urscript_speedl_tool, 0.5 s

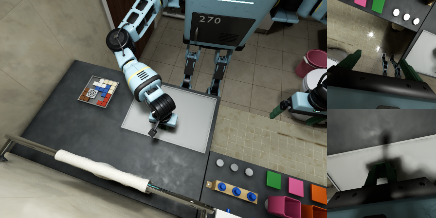R -17 750 278, 0 100 0, -96 0 27, 24. L 424 551 231, 0 100 0, -98 0 21, 110. Base. Camera 803, -2 90 44, 100 2 0

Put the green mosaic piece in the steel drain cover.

speedl(in_tool([-0.059, 0.246, -0.017, 0.01, 0.00, -1.03]), a=5) # right
rq_move(228) # right
speedl(in_tool([0.000, 0.000, 0.000, 0.00, 0.00, 0.00]), a=5) # left
rq_move(0) # left
set_base([0.000, 0.000, 0.000])
